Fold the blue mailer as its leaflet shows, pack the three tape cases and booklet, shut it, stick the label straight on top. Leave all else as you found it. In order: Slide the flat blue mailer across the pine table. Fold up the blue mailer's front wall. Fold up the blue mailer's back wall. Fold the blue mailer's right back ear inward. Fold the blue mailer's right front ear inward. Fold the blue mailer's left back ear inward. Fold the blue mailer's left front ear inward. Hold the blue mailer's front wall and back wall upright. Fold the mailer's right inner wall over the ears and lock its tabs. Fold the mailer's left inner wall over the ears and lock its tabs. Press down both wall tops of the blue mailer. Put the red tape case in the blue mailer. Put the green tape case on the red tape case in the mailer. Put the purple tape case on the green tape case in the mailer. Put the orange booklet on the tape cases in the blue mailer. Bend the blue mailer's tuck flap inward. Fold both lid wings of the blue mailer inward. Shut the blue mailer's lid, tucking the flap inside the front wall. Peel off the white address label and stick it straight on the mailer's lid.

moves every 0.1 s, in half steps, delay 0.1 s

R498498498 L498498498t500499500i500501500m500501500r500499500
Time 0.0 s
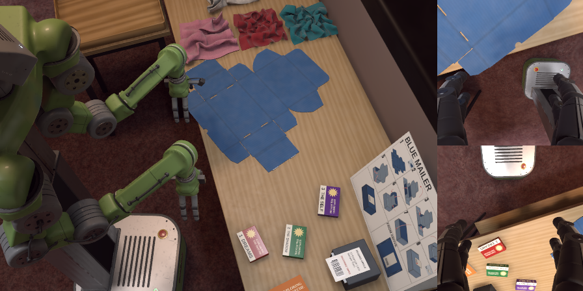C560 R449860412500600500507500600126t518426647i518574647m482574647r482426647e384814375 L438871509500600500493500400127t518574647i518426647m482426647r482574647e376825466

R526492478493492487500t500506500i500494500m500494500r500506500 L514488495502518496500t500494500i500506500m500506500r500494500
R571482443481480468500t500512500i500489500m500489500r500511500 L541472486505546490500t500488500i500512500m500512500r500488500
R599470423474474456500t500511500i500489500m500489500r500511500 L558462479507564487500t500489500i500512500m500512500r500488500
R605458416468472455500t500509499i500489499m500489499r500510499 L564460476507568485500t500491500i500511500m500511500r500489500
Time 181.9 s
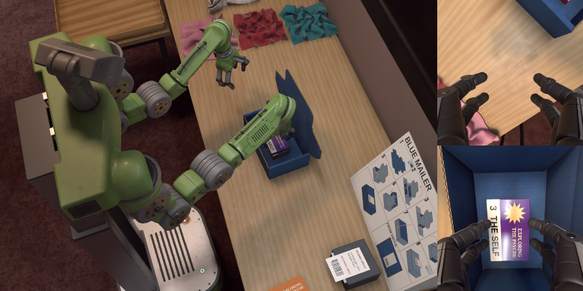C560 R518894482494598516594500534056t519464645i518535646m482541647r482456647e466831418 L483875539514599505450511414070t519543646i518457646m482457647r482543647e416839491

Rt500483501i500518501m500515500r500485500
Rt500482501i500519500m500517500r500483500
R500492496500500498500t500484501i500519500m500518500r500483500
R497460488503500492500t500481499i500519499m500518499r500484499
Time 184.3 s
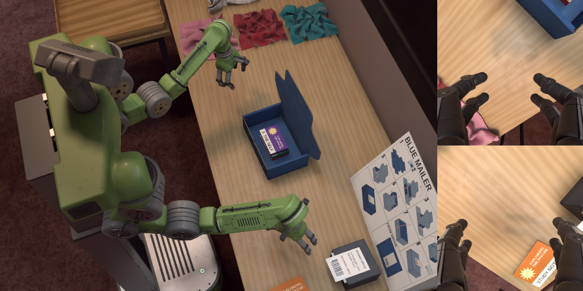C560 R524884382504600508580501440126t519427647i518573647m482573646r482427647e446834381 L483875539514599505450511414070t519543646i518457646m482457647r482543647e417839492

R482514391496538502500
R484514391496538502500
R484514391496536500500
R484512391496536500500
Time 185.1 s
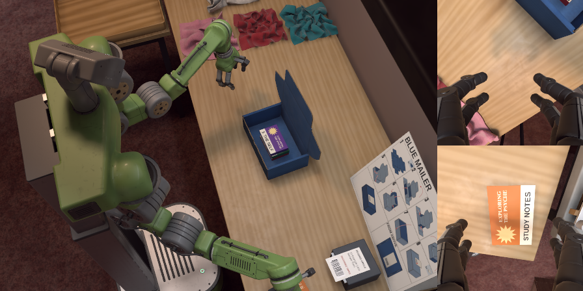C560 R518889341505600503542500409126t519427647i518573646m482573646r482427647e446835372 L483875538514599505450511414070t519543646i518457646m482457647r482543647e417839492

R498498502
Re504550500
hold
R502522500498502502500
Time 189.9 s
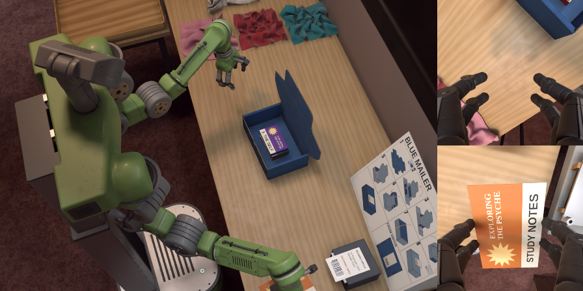C560 R519882341505600501542499409100t519440647i518555647m482555646r482440646e448838371 L483875539514599505450511414070t519543646i518457646m482457647r482543647e417839491

hold
R504498540500484498500
R511496579500466498500
R513496595498460498500
R513496597498460496500
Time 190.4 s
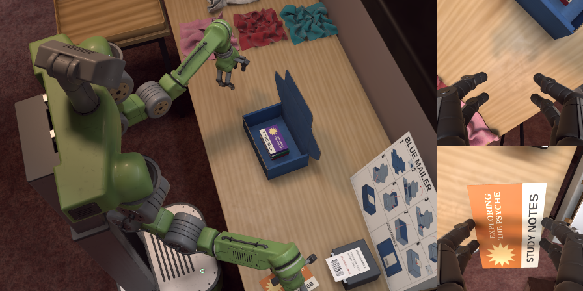C560 R521882352506600502556498417100t519440647i518555647m482556646r482440646e446838375 L483875538514599505450511414070t519543646i518457646m482457647r482543647e417839491

R511498595500462496500
R512496593500462498500
R512496593500460498500
R513496595500460496500
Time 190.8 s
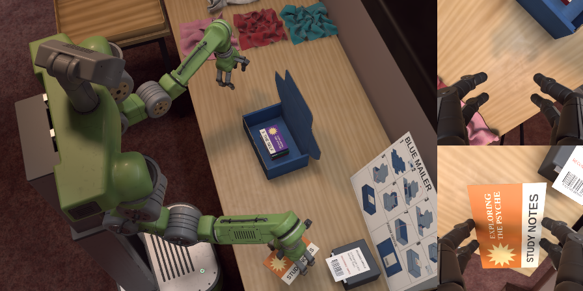C560 R524881370507600501575495434100t519440647i518555647m482555646r482440646e445838379 L483875539514599505450511414070t519543646i518457646m482457647r482543647e417839491

R513498595500460496500
R512496593500460498500
R512496593500460498500
R513496595500460496500
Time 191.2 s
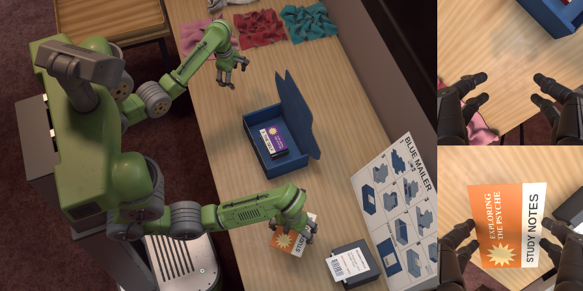C560 R527881391509600502591493460100t519440647i518555647m482555646r482440646e448839383 L483875539514599505450511414070t519543646i518457646m482457647r482543647e417839491

R512496593500462496500
R510496593498462496500
R504498592498462496500
R498496593500466496500
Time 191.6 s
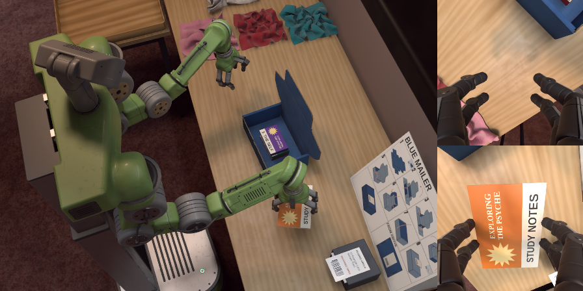C560 R531880415510599503599490492100t519440647i518555647m482555646r482440646e454838390 L483875539514599505450511414070t519543646i518457646m482457647r482543647e417839491

R492496591500476498500
R484498592500484500500
R478498592500486500500
R474498591500486500500
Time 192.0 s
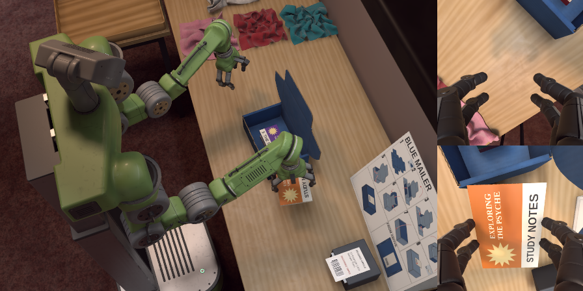C560 R529880432510599503599489509100t519440647i518555647m482555646r482440646e456837396 L483875539514599505450511414070t519543646i518457646m482457647r482543647e416839491

R474498589500486500500t500511501m500476501r500529501
R474498591500486500500
R472500591500486500500
R472498591500488500500
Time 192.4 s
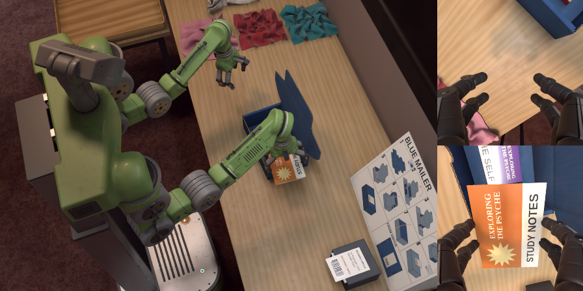C560 R523880455510599503597490521100t519439647i518555647m482555647r482440646e458834408 L483875539514599505450511414070t519543646i518457646m482457647r482543647e416839491

R472498589500488500500
R474500587500486500500
R481516578501488506500
R491530561497492510500
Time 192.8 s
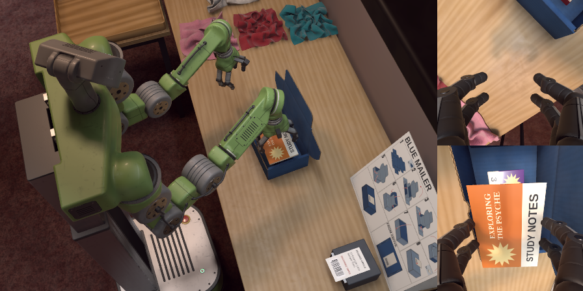C560 R518881473509600503595491529100t519439647i518555647m482555647r482440646e460831416 L483875539514599505450511414070t519543646i518457646m482457647r482543647e416839491

R501540534497496512500
R507544509499498510500
R504538498
R501526494
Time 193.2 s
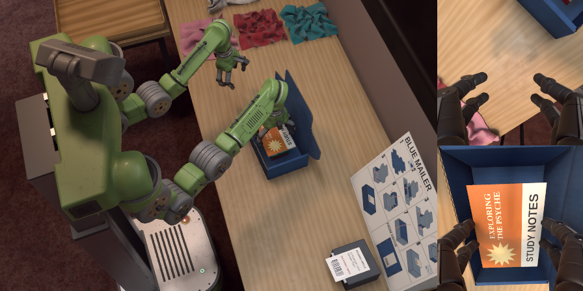C560 R518889482500600500594500533100t519439647i518555647m482555647r482440646e466828425 L483875539514599505450511414070t519543646i518457646m482457647r482543647e416839491

R499512494
hold
hold
hold
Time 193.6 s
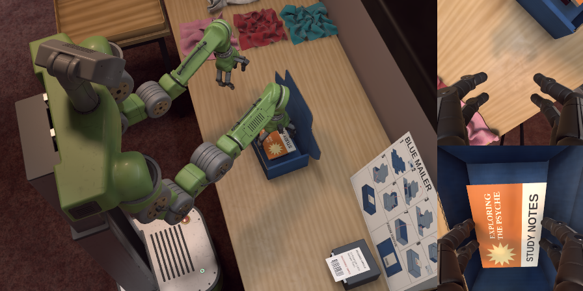C560 R518893482500600500594500533100t519439647i518555647m482555647r482440646e466830424 L483875539514599505450511414070t519543646i518457646m482457647r482543647e416839491

hold
hold
R500498496
hold
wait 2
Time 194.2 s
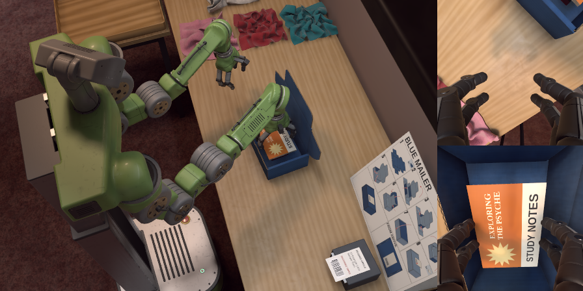C560 R518893482500600500594500533100t519439647i518555647m482555647r482440646e466830424 L483875539514599505450511414070t519543646i518457646m482457647r482543647e416839491

Rt500506501i500489501m500488501r500515502 L507484493483510487500t500494501i500506501m500506500r500495500
Rt501500500i500500501m500500501r500500501 L515470489468520475500t500488501i500512501m500511500r500489500
Rt500499500i500501500m500501500r500499500 L517464488461524469500t500488500i500512500m500512500r500488500
Rt500498500i500501500m500501500r500499500 L519464486461524467500t500496499i500506499m500507499r500493499
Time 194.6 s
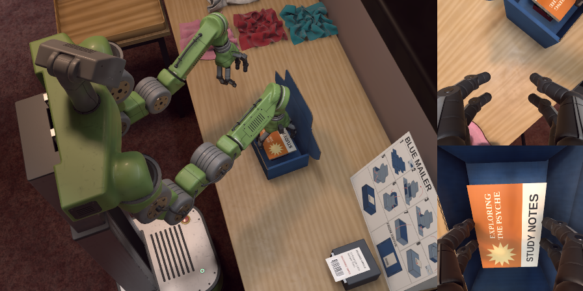C560 R518893482500600500594500533102t519438647i518557647m482557647r482439646e466830424 L485871537525596488443504418055t519535647i518464647m482464647r482536647e416837494

Rt500498500i500501500m500501500r500498500 L519464486463522465500t500487496i500519495m500520495r500480495
Rt500497500i500502500m500502500r500498500 L519464486463522463500t500498500i500502500m500502500r500497500
Rt500495500i500508500m500508500r500494500 L519466486462522461500t500491499i500511498m500511498r500489498
Rt500497500r500497501 L519466486464520461500t500505502i500493502m500492502r500508502
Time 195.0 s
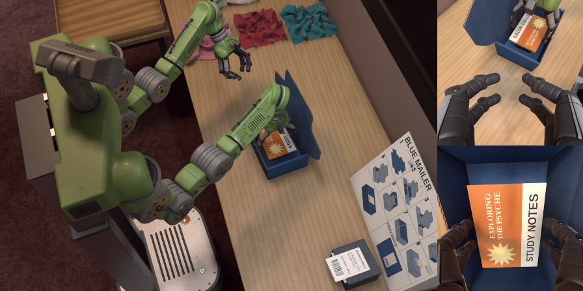C560 R518893482500600500594500533110t519434647i518560647m482560647r482435646e466830424 L491862533545576453428499430034t519526646i518476645m482476645r482524645e417831503

Rt499499500 L519468486464518461500r500506501
Ri500503499m500503499 L521468484464516461500e509504531
Rt500501499i500503499m500503499r500501500 L521470484466516459500m500497501e511508529
L519472484470514461500e510506525
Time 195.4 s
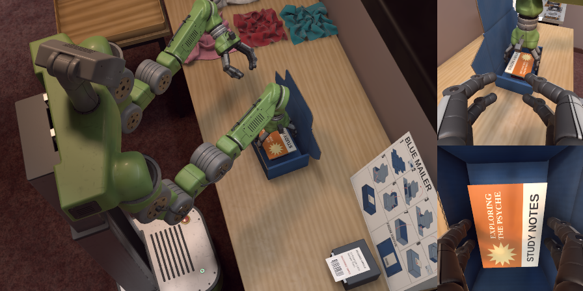C560 R518893482500600500594500533115t518433647i518565647m482565647r482434647e466830424 L496855530555545430420504440043t519530647i518471646m482470646r482529646e418831510

Ri500503499 L509480491482508476500e507502515
R500492496 L501492494493502491500e503502508
R497460486503500492500m500502499 Le502506502
R498430474505500486500
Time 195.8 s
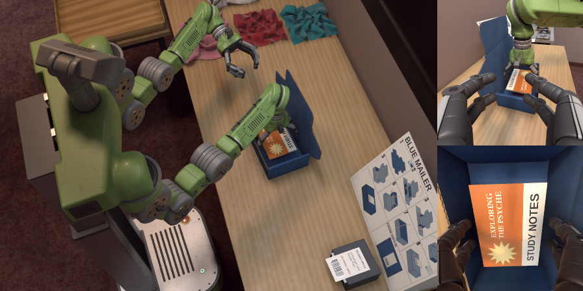C560 R518890481503600501594497533117t519434646i518567646m482567646r482434647e464830422 L498852529557533424419508443044t519530647i518471646m482470647r482530646e419831511

R502434454503494490500m500501500
R510454433501490494500i500499501m500499501
R518476414500488498500
R525490399498486500500
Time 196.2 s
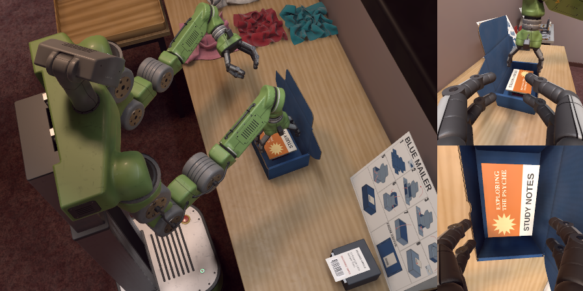C560 R521879468509599504592490539117t519434646i518567647m482567647r482434647e460831413 L497852528557533424419508442044t519530647i518471646m482470647r482530646e419832511

R526498391498484500500i500499500m500499500
R526500389498484498500
R524498391496486498500e492518455 L498498498500500500500
R523498394496486498500e496520458 Le502500502
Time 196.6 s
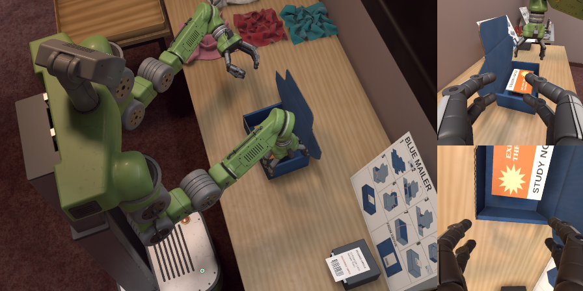C560 R526879448510599505587489548116t519434646i518566647m482566647r482434647e458834403 L497852528557533424419508443044t519530647i518471646m482470647r482530646e419832511

R519496400498480498500
R512494411496472498500
R503490421494456497500
R494488432493438495500
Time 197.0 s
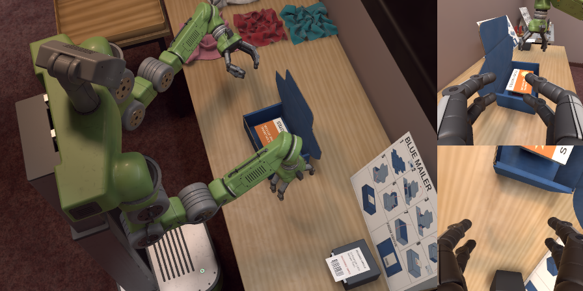C560 R529877425511599505573489568116t519434646i518566647m482566647r482434647e454838393 L497852529557533424419508443044t519530647i518471646m482470647r482530646e419832511

R487486441491430493500
R486484451491432493500
R489490471495458494500
R497496488498486498500
